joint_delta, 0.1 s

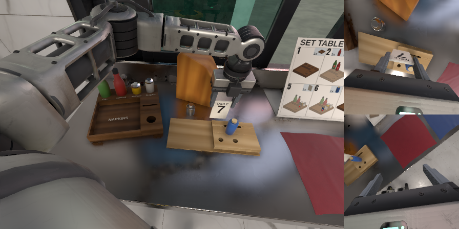R joints 131 72 -112 139 -92 82 -114, 366 -247 255, 43 0 -90, 0 -100 0, 110. L joints 93 22 -99 80 88 -84 87, 520 101 123, 8 6 -99, 48 -87 -2, 59. Torso joints 473. Base. Head 32 47. Camera 107 43 475, 58 37 -73, 54 -84 0

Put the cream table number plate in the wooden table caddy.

R508498506496512507497500 L523584481564513491501494 T494 B500500500 E499500
